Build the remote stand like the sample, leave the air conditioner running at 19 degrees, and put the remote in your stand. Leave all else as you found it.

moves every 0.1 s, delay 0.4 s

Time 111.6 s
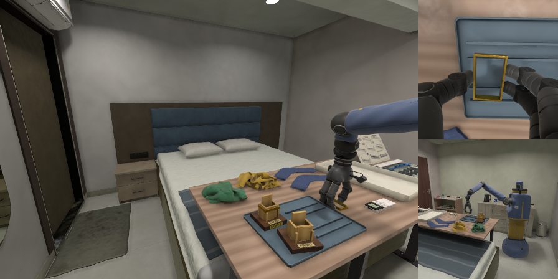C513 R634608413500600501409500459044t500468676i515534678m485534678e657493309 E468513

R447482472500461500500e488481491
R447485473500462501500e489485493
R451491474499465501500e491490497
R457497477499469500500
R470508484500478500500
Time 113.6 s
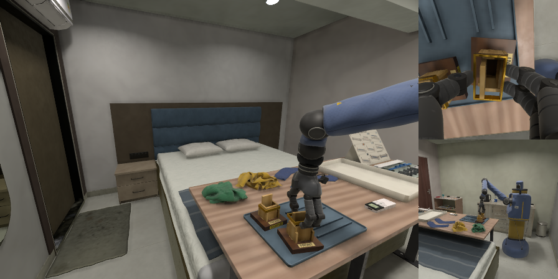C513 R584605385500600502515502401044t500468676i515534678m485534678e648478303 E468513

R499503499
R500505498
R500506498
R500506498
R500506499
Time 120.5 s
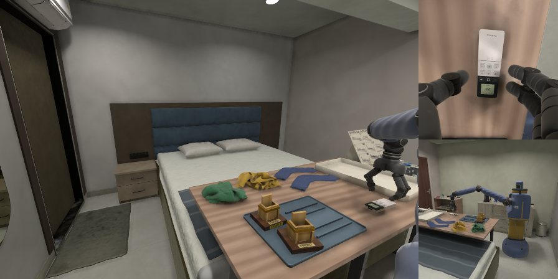C513 R713612440500600499534499406062t500457676i515542678m485542678e641509347 E468513

R498510497
R498510497
R499509497
R499510498
R499512498
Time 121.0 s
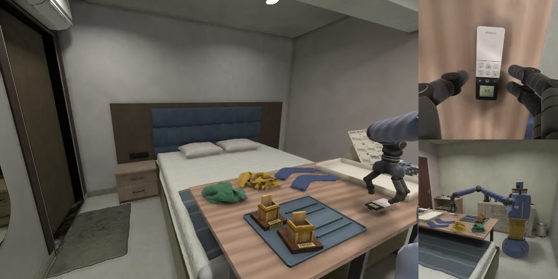C513 R712616439500600498534498406062t500457676i515542678m485542678e642510346 E468513

R499513498
R499511498
R499505499
R499501499
hold
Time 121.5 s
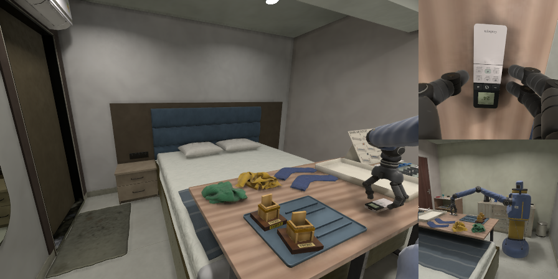C513 R712623439500600498534498406062t500457676i515542678m485542678e644513346 E468513

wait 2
Rt500508500i500492500m500492500
Rt500502500i500498500m500498500
Rt500510498i500492499m500492499
Rt500504500i500496500m500495500
hold
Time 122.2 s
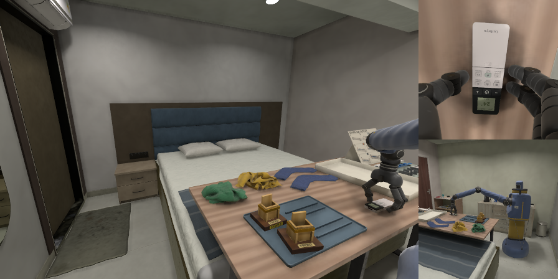C513 R712626439500600498534498406062t500457676i515542678m485542678e645515346 E468513

Rt500501500m500498500
Rt500512497i500491498m500492498
Rt500521494i500485496m500485496
Rt500521494i500484496m500484496
Ri500484496m500483496
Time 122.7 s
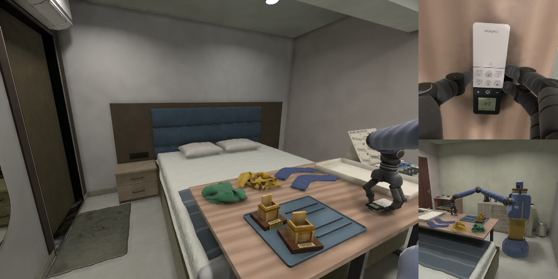C513 R712626439500600498534498406048t500464676i515535678m485535678e645515346 E468513

Rt500518495i500485497m500485497
Rt500517495i500486497m500486497
Rt500516496i500487497m500487497
Rt500515496i500488497
Rt500514496m500488497
Ri500489498
Rt500513497m500489498
hold
R499496498
R497495498
R494493499
R490491499500503499500t500512497i500491498m500490498
R485489499500508499500m500491498
R484490499501519500500
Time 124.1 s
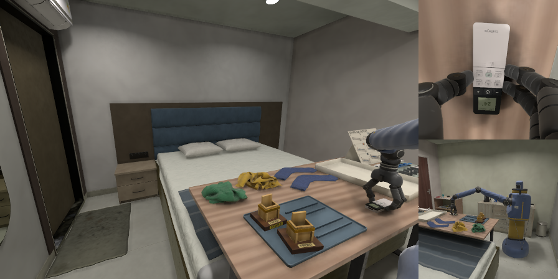C513 R712626439500600498534498406045t500466676i515533678m485534678e645515346 E468513

R489494499501534500500
R494499498500543500500e507526508
R497503499500545500500e506529509
R498506498500535500500
R498507497500519500500
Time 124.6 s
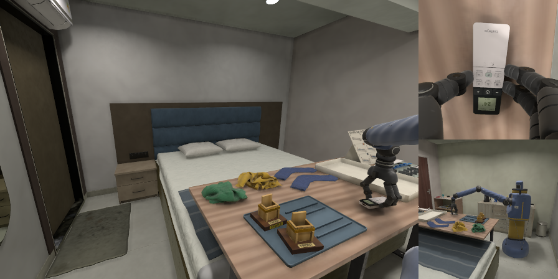C513 R706622439501600499513499401045t500466676i515533678m485534678e646511343 E468513

R498506498500507500500e498509508
R499505498e495504509
R499502498e495504508
hold
hold
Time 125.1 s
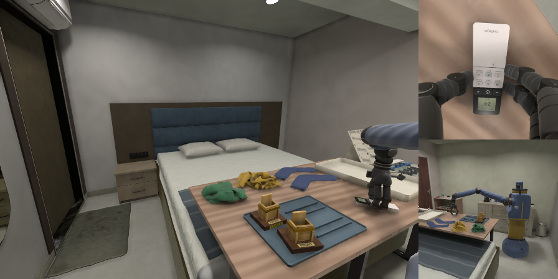C513 R705625440501600498455499411045t500466676i515533678m485534678e650520343 E468513

R499501498
hold
R499502498t500506498i500496499m500496499
Rt500501500i500499500m500499500
Rt500498500i500501500m500501500
R499501498t500497500i500503500m500503500
R499497498t500496500i500504500m500504500
R499490498t500492500i500508500m500508500
R499485498t500492500
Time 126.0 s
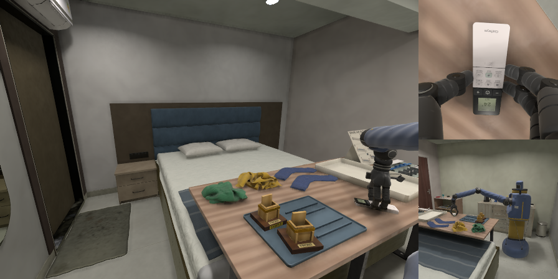C513 R705626440501600498455498411046t500465676i515534678m485534678e649519344 E468513

R499483497
R495486495498500501500
R489490492495499503500
R485493490493499504500
R483494489493500505500e475501529
